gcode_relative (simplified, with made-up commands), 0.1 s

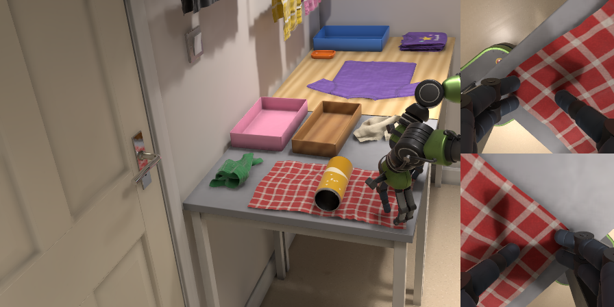R 405 -94 21, 0 0 -100, -65 -76 0, 36, tips 0 -27 146, 12 26 147, -12 26 147. L 388 98 24, 0 0 -100, 76 -65 0, 36, tips 0 27 145, 12 -26 147, -12 -26 147. Base. Camera 129 1275 849, 46 -76 -47, -88 -46 -11

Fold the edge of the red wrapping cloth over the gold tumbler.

T1 G91 G1 X-0.1 Y0.1 Z-1.3 A0.0 B0.0 C0.0 S36.2
T2 G91 G1 X0.0 Y0.0 Z-0.8 A0.0 B0.0 C0.0 S36.3
